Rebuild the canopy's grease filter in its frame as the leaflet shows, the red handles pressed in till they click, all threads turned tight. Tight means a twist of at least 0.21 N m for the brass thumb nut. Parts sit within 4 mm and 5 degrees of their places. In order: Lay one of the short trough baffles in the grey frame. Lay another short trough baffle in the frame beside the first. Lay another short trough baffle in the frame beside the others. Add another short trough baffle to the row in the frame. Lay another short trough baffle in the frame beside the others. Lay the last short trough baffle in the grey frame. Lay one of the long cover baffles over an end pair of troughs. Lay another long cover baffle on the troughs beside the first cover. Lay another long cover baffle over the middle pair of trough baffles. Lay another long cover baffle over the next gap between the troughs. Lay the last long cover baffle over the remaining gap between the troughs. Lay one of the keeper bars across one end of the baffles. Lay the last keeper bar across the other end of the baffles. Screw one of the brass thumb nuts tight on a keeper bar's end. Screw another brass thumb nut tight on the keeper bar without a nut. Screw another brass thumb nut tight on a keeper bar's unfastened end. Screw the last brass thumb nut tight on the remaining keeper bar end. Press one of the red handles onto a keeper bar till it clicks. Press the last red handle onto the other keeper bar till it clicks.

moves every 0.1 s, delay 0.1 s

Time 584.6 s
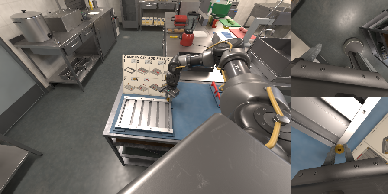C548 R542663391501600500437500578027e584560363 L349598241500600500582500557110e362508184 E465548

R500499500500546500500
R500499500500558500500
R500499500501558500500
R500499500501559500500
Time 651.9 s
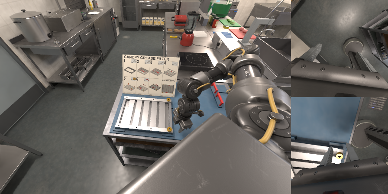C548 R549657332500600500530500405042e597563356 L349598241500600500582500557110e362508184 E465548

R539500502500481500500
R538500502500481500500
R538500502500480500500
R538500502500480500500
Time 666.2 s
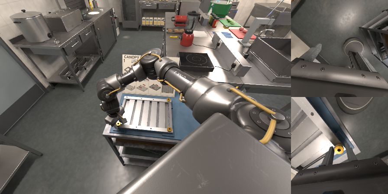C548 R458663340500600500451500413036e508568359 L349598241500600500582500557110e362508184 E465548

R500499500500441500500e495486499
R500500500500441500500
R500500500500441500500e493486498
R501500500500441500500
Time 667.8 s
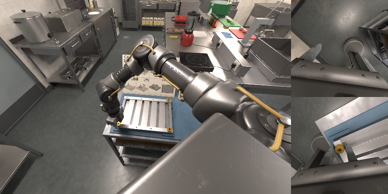C548 R458663341500600500520500598036e503555357 L349598241500600500582500557110e362508184 E465548

R501500500500441500500e500501501
R501500500500442500500
R501500500500441500500
R500499500500440500500e497495498
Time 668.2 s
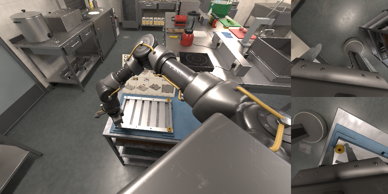C548 R458663340500600500441500581036e503555357 L349598241500600500582500557110e362508184 E465548

R500499500500441499500
R500500500500446499464
R499500501500464500500
R500500500500484500500
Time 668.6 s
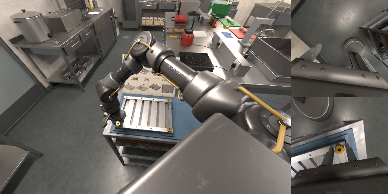C548 R458663340500600500402500520036e500552356 L349598241500600500582500557110e362508184 E465548

hold
hold
hold
hold
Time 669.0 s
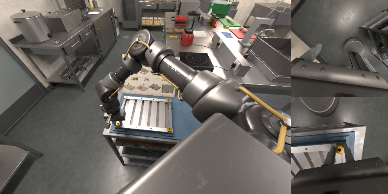C548 R458663340500600500400500497026e500551355 L349598241500600500582500557110e362508184 E465548

R500500500500523500500
R500500500500547500500
R500500500500558501500
R500500500500558501500
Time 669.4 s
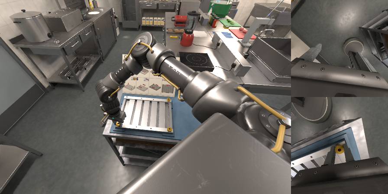C548 R458663340501600500408500538026e501553356 L349598241500600500582500557110e362508184 E465548

R500500500500558500500
R501500500500559500500
R501500500500559501500
R501500500500558500500
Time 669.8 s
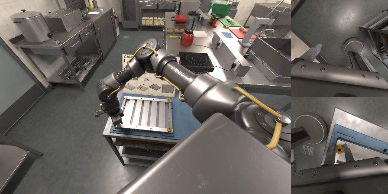C548 R458663341500600500465500594026e505559358 L349598241500600500582500557110e362508184 E465548

R501500499500559500500
R501500499500558500500
R501500499500558500500
R501500499500559500500
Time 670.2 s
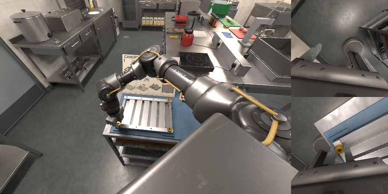C548 R458663341500600500546500589026e508565359 L349598241500600500582500557110e362508184 E465548

R501500499500559500500e504510500
R501500499500558500500e498501499
R501500499500558500500
R500500499500559500500e499497500
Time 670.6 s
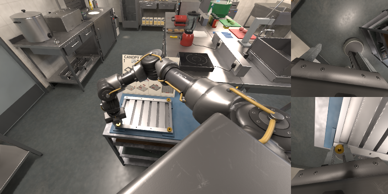C548 R458663341500600500597500526026e509569359 L349598241500600500582500557110e362508184 E465548

R500500499500559500500
R500500499500558500500e497499499
R500500499500559500500e500499500
R500500499500559500500e500500500
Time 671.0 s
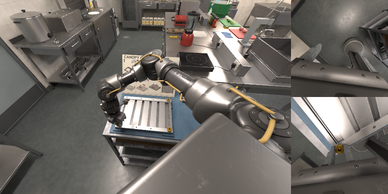C548 R458663341500600500584500446026e509570359 L349598241500600500582500557110e362508184 E465548

R500500499500559500500e500500500
R500500499500559500500
R500500499500558500500e500499500
R500500499500558500500e500499500
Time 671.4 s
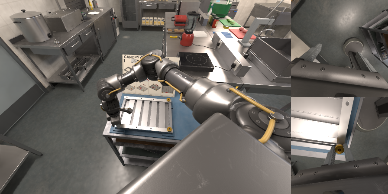C548 R458663341500600500517500401026e509570359 L349598241500600500582500557110e362508184 E465548

R500500499500558500500e499498500
R500500499500555500510e500500500
R500500499500536500500
R500500500500515500500
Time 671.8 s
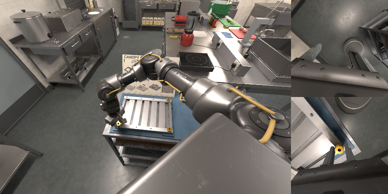C548 R458663340500600500449500414030e509569359 L349598241500600500582500557110e362508184 E465548

hold
R500500501500497500500
R500500500500477500500
R500500500500456500500
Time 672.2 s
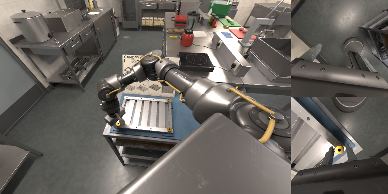C548 R458664340500600500441500419036e509570359 L349599241500600500582500557110e362508184 E465548

R500499500500444500500e495484500
R500499500500441500500
R500499500500441500500
R500500499500441500500
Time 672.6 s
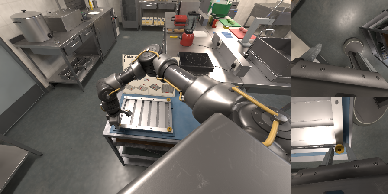C548 R458663341500600500505500400036e507564359 L349598241500600500582500557110e362508184 E465548

R500500500500441500500e495485498
R501500500500441500500
R500499500500441500500
R500500500500442500500e492486496 Le500500499
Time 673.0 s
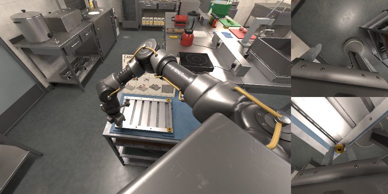C548 R458664340500600500584500446036e505559358 L349598241500600500582500557110e362508184 E465548

R500500500500442500500e495492498
R501500500500441500500
R501500500500441500500e500501501
R500499501500442500500
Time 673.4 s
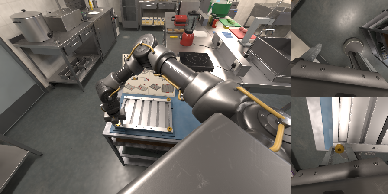C548 R458663340500600500597500526036e503555357 L349598241500600500582500557110e362507184 E465548

R501500500500442500500e501502501
R500500500500441500500e500502501
R500500500500440500500e501502501
R500500500500440500500e498499500
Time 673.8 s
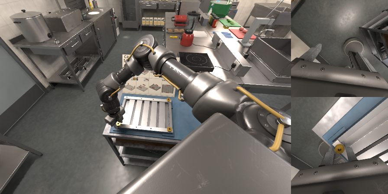C548 R458663341500600500546500589036e503555357 L349598241500600500582500557110e362507184 E465548

R500499500500441500500e499499500
R500500500500441499500e501503500 Le500499500
R500500500500441500500
R501500500500441500500e500501501
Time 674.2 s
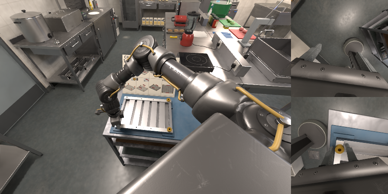C548 R458664341500600500474500597036e503556357 L349599241500600500582500557110e362508184 E465548

R500499500500441500500e500499500 Le500500501
R501501499500441499500e500502500 Le500499500
R500500500500441500500e498499500
R500500500499444500464
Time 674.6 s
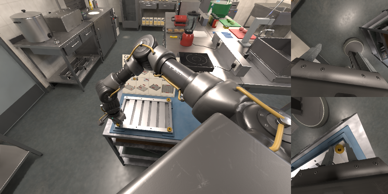C548 R458664340500600501407500536036e503556357 L349598241500600500582500557110e362508184 E465548

R500499500500464500500
R500500500500485500500
R500500500500497500500
hold
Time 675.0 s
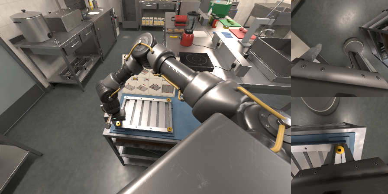C548 R458663340500600500400500493026e502554357 L349598241500600500582500557110e362507184 E465548

hold
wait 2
R500500501500523500500
R500500501500547500500
R500500501500558500500
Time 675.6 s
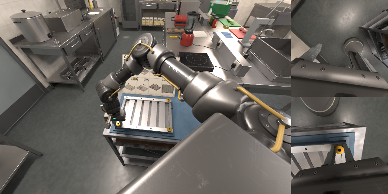C548 R458663340500600500400500496026e502555357 L349598241500600500582500557110e362507184 E465548

R500500500500558500500
R501500500500559500500
R501500500500559500500
R501500500500559500500
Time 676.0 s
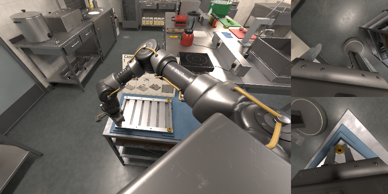C548 R458663340500600500435500576026e505561358 L349598241500600500582500557110e362507184 E465548

R501500500500559500500
R501500500500559500500
R501500499500559500500e503511500
R501500499500559500500
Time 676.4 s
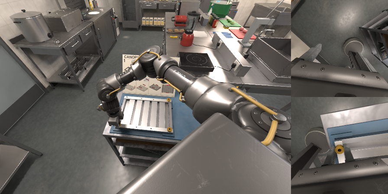C548 R458663341500600500514500599026e508567359 L349598241500600500582500557110e362507184 E465548

R501500499500558500500e502505500
R501500499500559500500e501503500
R501500499501559500500e501502500
R501500498500559500500e500501500
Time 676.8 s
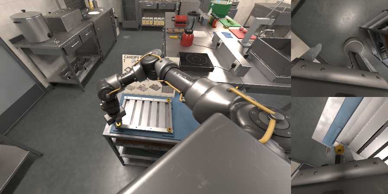C548 R458664341500600500583500556026e509569359 L349598241500600500582500557110e362507184 E465548

R501500498500559500500
R501500498500559500500e499497500
R500500498500559500500
R500500498500559500500e499496500
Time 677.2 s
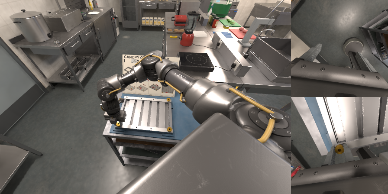C548 R458664341500600500597500476026e510570359 L349598241500600500582500557110e362507184 E465548

R500500498500559500500e500500500
R500500498500559500500e500499500
R499500499500559501500e500501500
R499500499500559501500e500501500
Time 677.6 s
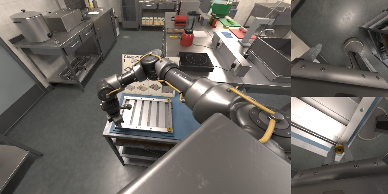C548 R458663341501600500556500417026e509569359 L349598241500600500582500557110e362507184 E465548

R499500499500559501500e500500500
R499500499500559500500
R499500499500555500510
R499500500500536500500e502506500
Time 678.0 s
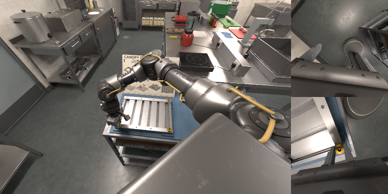C548 R458664341500600500466500406026e509570359 L349598241500600500582500557110e362507184 E465548

R499500500500515500500
hold
R501500499500497500500
R501500500500477500500
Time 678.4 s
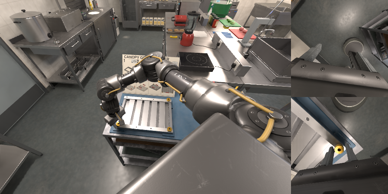C548 R458664341500600500437500422036e510572359 L349598241500600500582500557110e362507184 E465548

R501500500500455500500
R500500500500443500500e496487500
R500500500500441500500
R500499501500441500500
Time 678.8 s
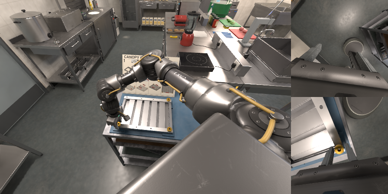C548 R458664340500600500474500403036e509569359 L349598241500600500582500557110e362507184 E465548

R500500500500441500500e494487499
R500499500500441500500
R500500499500440500500
R500500500499441500500e494485498
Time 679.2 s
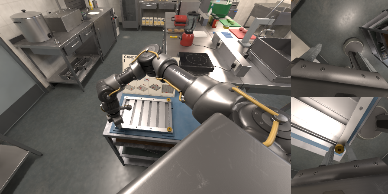C548 R458664340500600500563500422036e506564359 L349598241500600500582500557110e362507184 E465548

R500500500499441500500
R500499501500441500500
R500499500500441500500
R500500500500442500500e496494498
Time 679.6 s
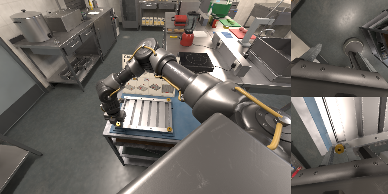C548 R458664340500600500600500495036e504558358 L349598241500600500582500557110e362507184 E465548

R500500500500442500500
R501500500500441500500e500500500
R500499500500441500500e502503501
R501500500499441500500
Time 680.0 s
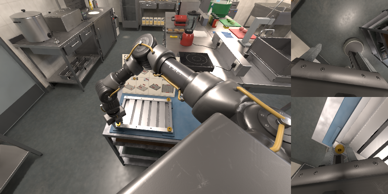C548 R458663341500600500571499571036e502555357 L349598241500600500582500557110e362507184 E465548

R500500500499441500500e500500500
R500499500500441500500e500500500
R500500499500441500500e501502500
R500500500500441500500e500499500 Le501500500
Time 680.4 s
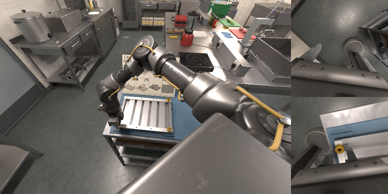C548 R458664340500600500505500600036e503556357 L349599241500600500582500557110e362507184 E465548

R500500500500441500500e501502501 Le501500499
R500499500500441500500
R501501500500441500500e501501500 Le500500499
R500500500500441500500
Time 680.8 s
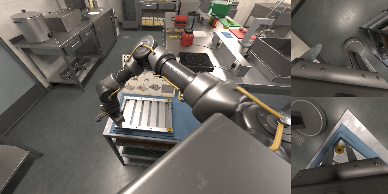C548 R458664340500600500422500563036e502556357 L349598241500600500582500557110e362507184 E465548

R501500500500445500464
R500499500500464500500
R500500500500485499500
hold
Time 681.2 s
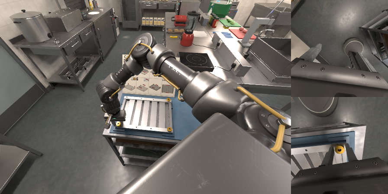C548 R458664340500600501400500500036e501554356 L349598241500600500582500557110e362507184 E465548

R500500500500500500500
hold
hold
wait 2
R500500500500523500500
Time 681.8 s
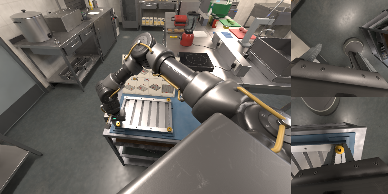C548 R458664340500600500400500494026e501554356 L349598241500600500582500557110e362507184 E465548

R500500500500546500500
R500500500500558500500
R500500500500559501500
R501500500500559501500
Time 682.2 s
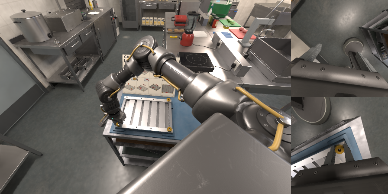C548 R458664340501600500410500544026e503557357 L349598241500600500582500557110e362507184 E465548

R501500500500559500500
R501500500500559500500
R501500500500559500500
R501500500500559500500
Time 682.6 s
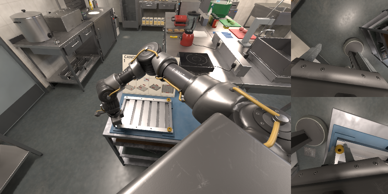C548 R458664340500600500472500596026e507563359 L349598241500600500582500557110e362507184 E465548

R501500499500558500500
R501500499500558500500
R501500499500559500500e503508500
R501500499500560500500e500500500
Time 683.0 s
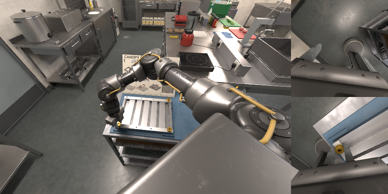C548 R458664341500600500543500590026e509569359 L349598241500600500582500557110e362507184 E465548

R501500499500560500500
R501500499500559500500e499499500
R501500498500558500500
R500500498500558500500e500499500
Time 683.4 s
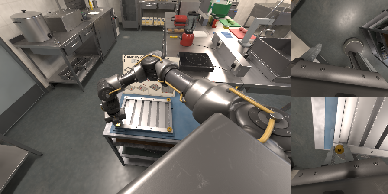C548 R458664341500600500596500527026e510570359 L349598241500600500582500557110e362507184 E465548

R500500498500559500500e498500499
R500500498500560500500e499496500
R500500499500559500500e500500500
R500500499500559500500e501502500
